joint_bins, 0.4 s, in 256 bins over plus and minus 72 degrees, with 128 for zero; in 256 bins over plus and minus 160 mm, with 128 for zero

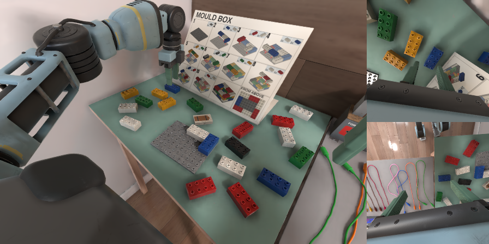R joints 153 32 -88 108 -59 99 -101, 417 -115 209, 0 0 -100, 0 100 0, 110. L joints 133 38 -99 50 97 -94 -69, 658 410 62, -1 1 -100, 98 18 -1, 45. Torso joints 319. Base. Head 35 44. Camera 209 47 374, 59 41 -69, 57 -82 0

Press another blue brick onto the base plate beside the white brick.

128 128 128 128 128 128 128 255 124 125 130 118 126 130 101 104 128 128 128 128 128 128
